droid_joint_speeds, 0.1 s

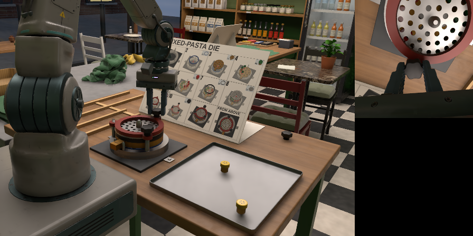R joints -39 21 -34 126 19 38 144, 446 68 98, 0 0 -100, -47 88 0, 28. Torso joints 541. Base. Camera -252 -549 437, 74 57 -36, 62 -78 3

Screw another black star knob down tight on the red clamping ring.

[-0.01, 0.00, -0.01, 0.00, 0.01, 0.00, 0.04, 0.63, 0.000, 0.000, 0.000, 0.00]
